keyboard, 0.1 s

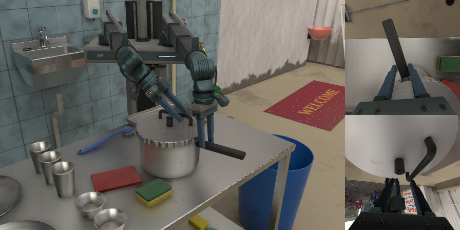R 32 445 992, 70 71 -13, 31 -14 94, 44. L 112 513 925, 9 99 -8, -69 0 -72, 33. Camera 1455, 0 41 91, 100 0 0

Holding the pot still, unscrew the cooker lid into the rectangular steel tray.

R> x1 L> x33
